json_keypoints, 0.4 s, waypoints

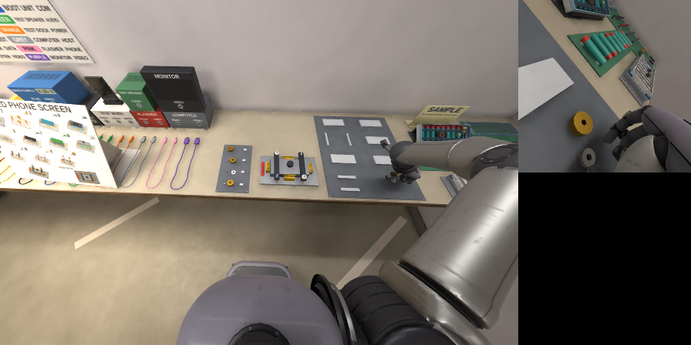R 475 -513 16, 0 0 -100, 0 -100 0, 17, tips 14 19 90, 14 60 92, 6 37 62, -8 34 56. Base. Head 2 58. Camera 120 1 598, 53 2 -85, 4 -100 0
{"arm": {"points": [474.4, -513.0, 136.1, 474.6, -494.4, 16.1, 474.5, -531.7, 16.1], "thumb": [13.5, 18.6, 90.4], "index": [13.9, 60.4, 91.6], "middle": [5.5, 36.7, 61.9], "ring": [-8.3, 33.8, 55.9]}, "base": [0.0, 0.0, 0.000], "head": [0.043, 1.010]}

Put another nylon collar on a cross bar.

{"arm": {"points": [475.0, -512.9, 116.9, 475.2, -498.1, -3.1, 475.2, -527.8, -3.1], "thumb": [14.5, 23.6, 90.4], "index": [14.9, 55.3, 91.6], "middle": [5.5, 36.7, 62.0], "ring": [-8.3, 33.8, 56.0]}, "base": [0.1, -0.1, 0.000]}
